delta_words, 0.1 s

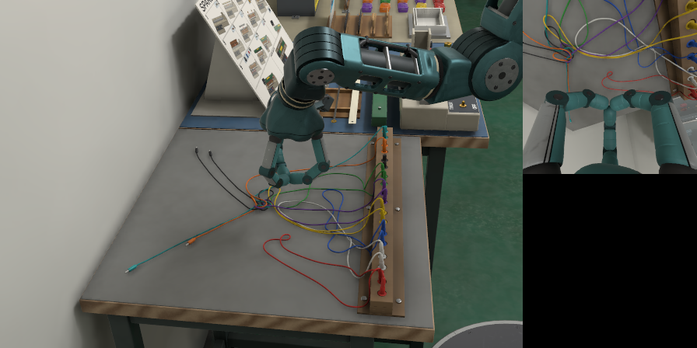R 9 573 855, -11 99 -13, 36 -9 -93, 4, tips 0 -11 133, 8 5 132, -8 5 132. Base. Camera 677, -3 54 84, 100 6 0

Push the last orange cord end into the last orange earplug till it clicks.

R left 49 up 1 near 17 tipnear 2 tipleft 2 open 10t500495503i505503504m496503504
